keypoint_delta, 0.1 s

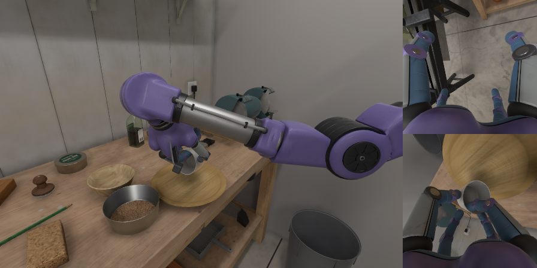R -35 288 546, 28 77 58, -83 -11 55, 59, tips 0 -40 180, 0 0 170, 1 39 180, -37 0 179. L 56 70 -251, -43 90 -8, 2 10 100, 195, tips 0 110 179, 110 0 179, 0 -110 179, -110 0 179. Camera 402, 0 38 92, 100 -1 0

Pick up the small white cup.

R491522478502482519520499493t500507498i487502489m503488496r499500500 L500500500499499501499500501
